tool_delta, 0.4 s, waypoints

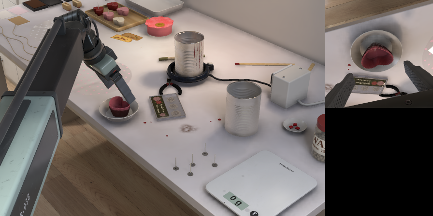R -139 731 1198, 35 90 26, -61 1 79, 99. Camera 1561, -1 55 83, 100 2 0

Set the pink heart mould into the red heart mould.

R479500457500501500500
